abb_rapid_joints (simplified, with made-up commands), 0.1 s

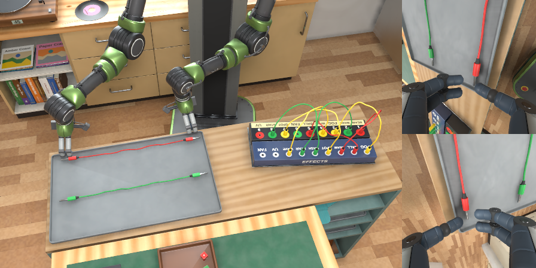R joints 30 25 67 -20 -101 -41, 563 -526 47, 37 -8 -93, 91 22 34, 18, tips 0 -18 129, 12 17 130, -12 17 130. L joints -46 12 85 5 -106 65, 446 -76 49, 47 24 -85, -83 -20 -52, 18, tips 0 18 129, 12 -17 131, -12 -17 130. Torso joints 636. Base. Camera 1341 15 1269, -59 -4 -81, -6 100 0
T_ROB_R: MoveAbsJ [30.2,24.9,67.4,-19.8,-101.1,-41.3], v10, fine, tool0;
T_ROB_R: g_MoveTo 18.1;
T_ROB_R: Set_thumb [0.0,-18.1,129.4];
T_ROB_R: Set_index [11.5,16.9,130.3];
T_ROB_R: Set_middle [-11.5,17.4,130.2];
T_ROB_L: MoveAbsJ [-46.4,12.4,85.1,5.4,-106.4,65.4], v10, fine, tool0;
T_ROB_L: g_MoveTo 17.9;
T_ROB_L: Set_thumb [0.0,17.7,129.4];
T_ROB_L: Set_index [11.5,-17.3,131.1];
T_ROB_L: Set_middle [-11.5,-17.3,130.2];
Set_torso [635.9];
Set_base [0.0,0.0,0.0];

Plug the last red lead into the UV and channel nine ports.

T_ROB_R: MoveAbsJ [29.0,25.1,65.7,-20.2,-100.4,-39.8], v80, fine, tool0;
T_ROB_R: g_MoveTo 18.4;
T_ROB_R: Set_thumb [0.0,-18.6,129.4];
T_ROB_R: Set_index [11.5,16.7,130.2];
T_ROB_R: Set_middle [-11.5,17.5,130.1];
T_ROB_L: MoveAbsJ [-42.9,16.8,77.6,12.2,-108.2,62.8], v300, fine, tool0;
T_ROB_L: g_MoveTo 18.2;
T_ROB_L: Set_thumb [0.0,18.3,130.0];
T_ROB_L: Set_index [11.5,-17.6,131.2];
T_ROB_L: Set_middle [-11.5,-17.4,130.1];
